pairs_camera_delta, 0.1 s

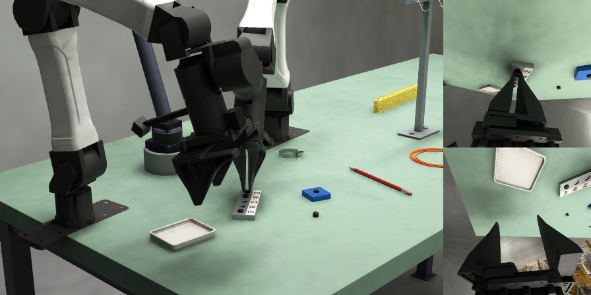R -24 63 1146, 30 93 23, 36 -34 87, 75. L 48 71 1371, -8 98 -16, 98 5 -21, 9. Camera 1369, -1 -95 -31

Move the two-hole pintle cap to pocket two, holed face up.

R: position x=+0 y=+0 z=+0 rotation rx=+0.1 ry=-0.1 rz=+0.1 | L: grip=+11
